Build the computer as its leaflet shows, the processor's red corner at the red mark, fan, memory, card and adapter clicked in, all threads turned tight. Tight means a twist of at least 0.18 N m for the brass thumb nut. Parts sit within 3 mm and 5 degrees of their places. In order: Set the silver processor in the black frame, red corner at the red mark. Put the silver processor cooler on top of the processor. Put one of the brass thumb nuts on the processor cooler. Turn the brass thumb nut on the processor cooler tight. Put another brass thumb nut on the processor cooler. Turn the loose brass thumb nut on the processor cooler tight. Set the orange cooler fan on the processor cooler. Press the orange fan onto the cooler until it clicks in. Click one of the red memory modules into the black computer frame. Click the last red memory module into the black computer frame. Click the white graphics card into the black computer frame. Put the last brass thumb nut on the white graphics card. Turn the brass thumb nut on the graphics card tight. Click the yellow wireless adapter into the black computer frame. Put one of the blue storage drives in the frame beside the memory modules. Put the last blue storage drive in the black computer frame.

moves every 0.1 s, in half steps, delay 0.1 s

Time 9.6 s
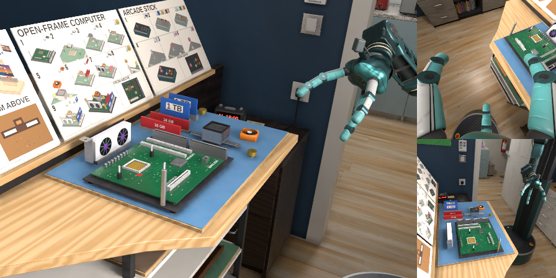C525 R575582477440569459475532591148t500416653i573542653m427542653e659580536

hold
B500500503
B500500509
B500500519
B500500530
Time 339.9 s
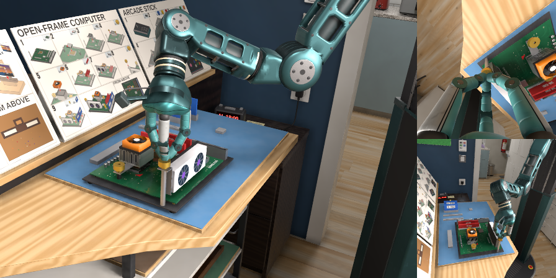C525 R489601460500600500497500600000t500493653i506504653m494504653e553560487

R498518499498446499500t500504498
R498530499498486499500
R502526501501536498500
R502526501503574499500t500510495i489493493m512493493
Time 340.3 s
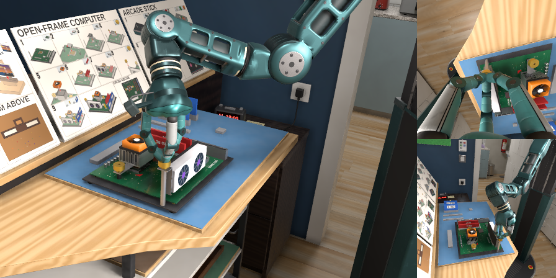C525 R488603460499600499468501595000t500492652i506504652m493504652e547556487

R502526501502592496500t500515492i481489488m519489488
R502526501502594496500t500517490i479488485m521488485
R501526503501594498500t500517491m521488486
R503526504501596498500i479488486
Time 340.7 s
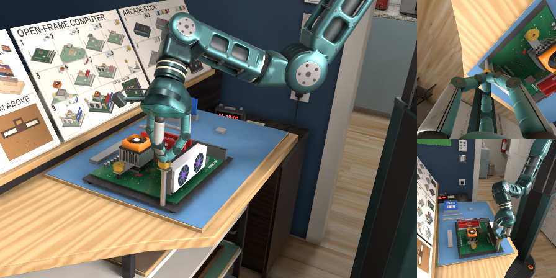C525 R488603460499600500531501595000t500493652i506503652m494503652e555561487

R504524502501596498500
R504522502502588496500t500518491
R504508502499556497500
R504494502501524498500i479488485
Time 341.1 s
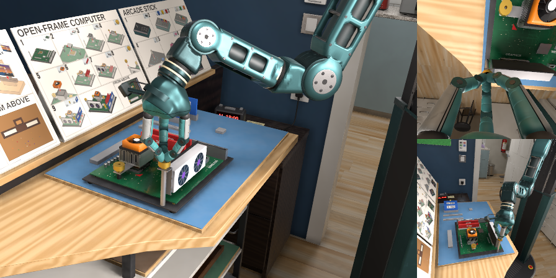C525 R488603460500600499582501557000t500494653i506503652m494503652e564564486

R504492502m521488485
R500492500500502500500
hold
R500498500
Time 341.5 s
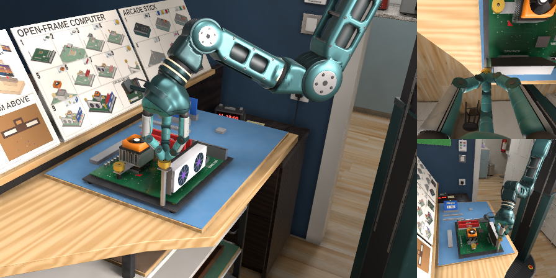C525 R488602460500600500584500555000t500494653i506503652m494503652e564564486

R500500500500494500500
R500502500500462500500
R498500499500428500500
R498500499500412500500t500511493i486492491m514492491
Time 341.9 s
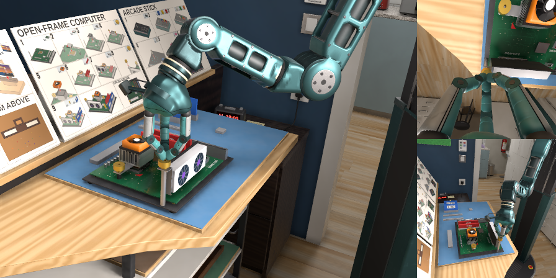C525 R489602460500600500572500569000t500494653i506503652m494503652e563564486

R499498502499408502500t500504497i495497497m505497497
R499500502497408501500t500503498i496498498m504498498
R498500499498408499500
R498500499500408500500
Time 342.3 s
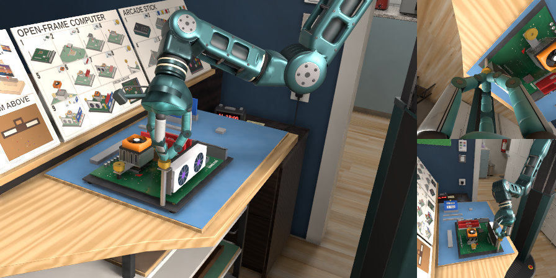C525 R489602460500600499514501599000t500492653i507504653m493504653e556561487

R500502500500414500500
R500518500500446500500
R500530500501486498500
R500526500501536498500t500504498
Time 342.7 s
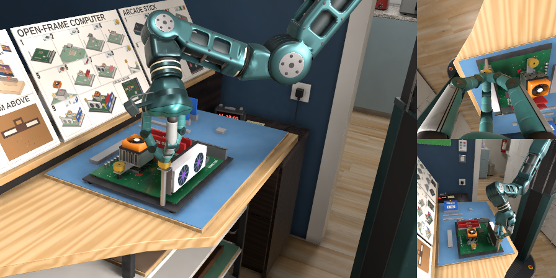C525 R488603460499600499465500594000t500492653i507504653m493504653e547556487

R500528500501574498500t500509495i488493493m511493493
R500528500501592498500t500515491i481489487m519489487
R502526501502596496500t500518490i479488485m521488485
R503526499500596496500
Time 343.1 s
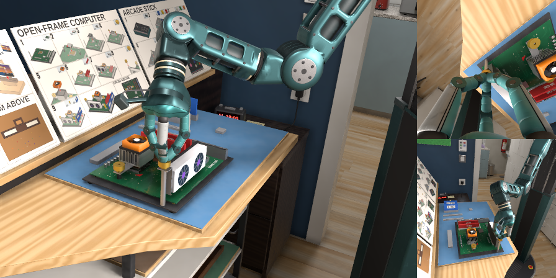C525 R488603460499600500524500597000t500493652i506503652m494503652e555561487

R503526499499596497500i479488486
R504526500501596498500
R503522499501590498500t500517491m521488486
R503508499501558498500
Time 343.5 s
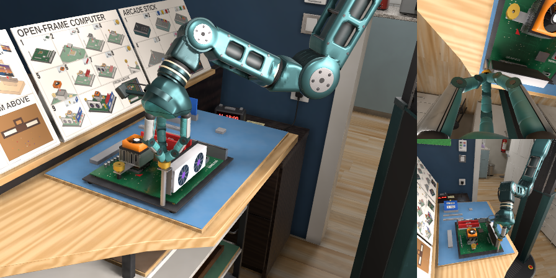C525 R488603461499600499574501567000t500494652i506503652m494503652e562563487

R503494499
R503492499i478488485
hold
R502496501
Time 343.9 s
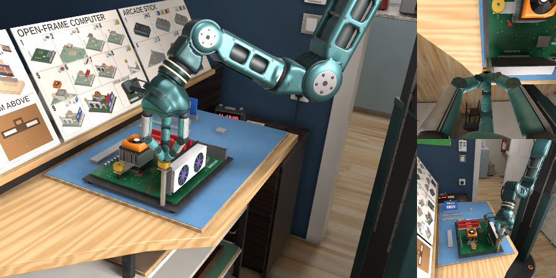C525 R488602460500600500584500554000t500494653i506503653m494503652e564564486

hold
hold
R498500499
R498500499
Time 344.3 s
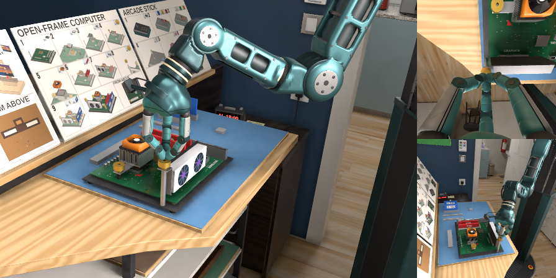C525 R489602460500600500584500554000t500494653i506503653m494503652e564564486

R498500499t500512494i485491491m514492491
Rt500505498i494497497m505497497
Rt500504498i495497498m504497498
Ri495497497
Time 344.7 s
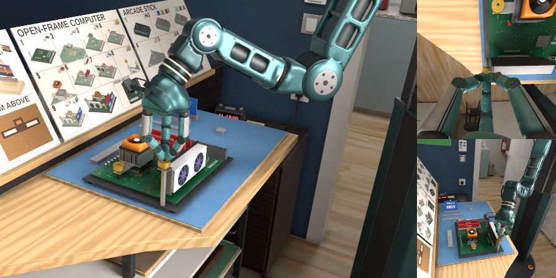C525 R488602460500600500584500554000t500493653i507504654m493504653e564564486

Rt500504497m505497497
R500500500500480500500
R500500500500444500500i495497497
R499500502500418500500
R497500501500408500500
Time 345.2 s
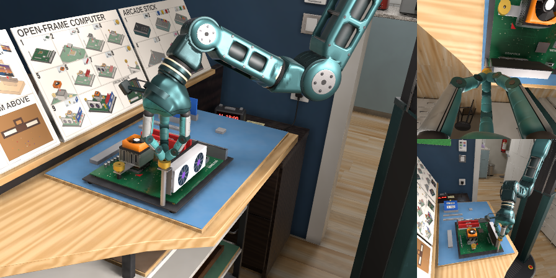C525 R488602460500600500573500568000t500492653i507504653m493504653e563564486

R498500499498406499500
R498500499498408499500
R500500500500408500500
R500500500500408500500
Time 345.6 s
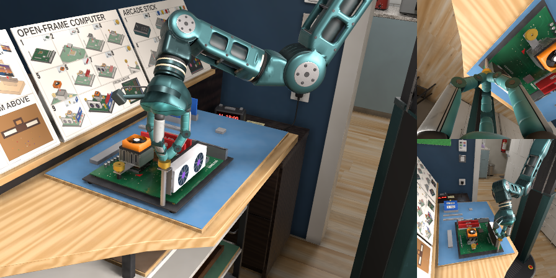C525 R488602460500600500514500599000t500492653i507504653m493504653e554560487

R500508500498428499500
R498524499498464499500
R499530502500510500500
R500528500501556498500t500507497i492496496m508495496
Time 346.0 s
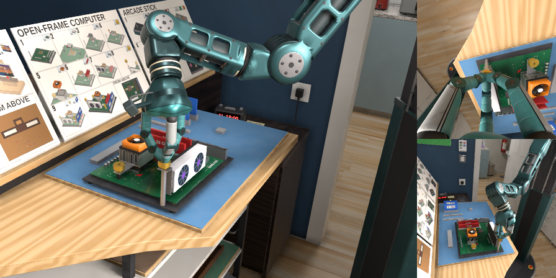C525 R488603460500600499465501594000t500492652i506504652m493504652e546556487

R500526500502584496500t500513493i485491490m516491490
R500526500502592496500t500518490i479488485m521488485
R500526500501594498500m521488485
R502526501501596498500
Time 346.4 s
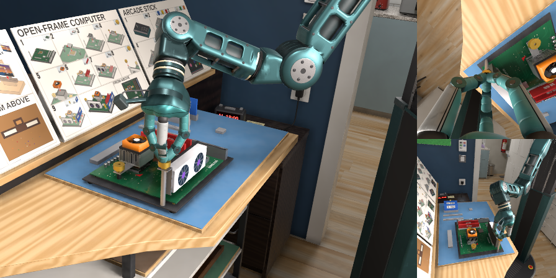C525 R488603460499600500522501598000t500494652i506503652m494503652e556561487

R503526499501596498500t500517491i479488486m521488486
R503526499501594498500
R503516499499574497500
R501500498499538497500
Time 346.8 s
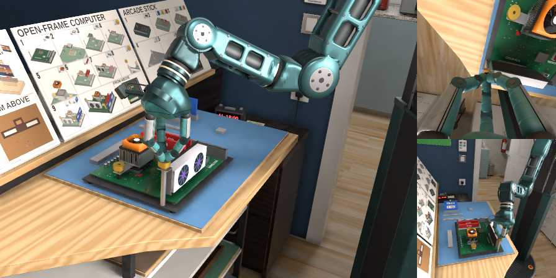C525 R488603461499600500573501568000t500494652i506503652m494503652e562563486

R501492498
R501492498
Rt500518490i478488485m521488485
hold
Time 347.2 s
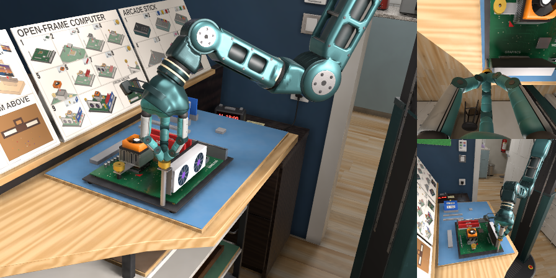C525 R488602460501600500583500556000t500494652i506503653m494503652e564564486

hold
hold
R498500499500464500500
R500500500500426500500
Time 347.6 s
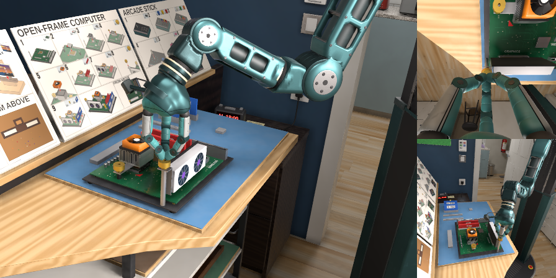C525 R488602460500600500583500555000t500494653i506503653m494503652e564564486

R499500502500410500500t500512494i485491491m515492491
R499500502500408500500t500504498i494497497m506497497
R498500499499408502500t500504498i495497497m504497498
R498500499498408499500t500504497i495497497m505497497
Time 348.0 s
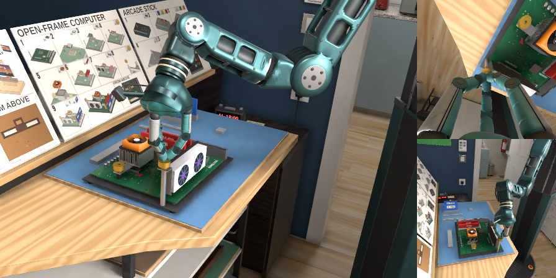C525 R488602460500600500538500593000t500493653i506504653m494504653e558562487

R498500499498410499500t500504497m505497497
R498502499500416500500i495497497
R500516500500446500500
R500530500500486500500
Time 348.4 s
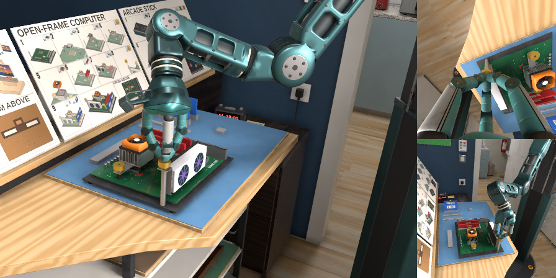C525 R488602460500600500468500595000t500492653i507504653m493504653e547556486

R502528501501536498500
R502528501501574498500t500510495i488493493m512493493
R502528501500594496500t500516491i481489487m519489487
R502528501500598496500t500518490i479488485m521488485
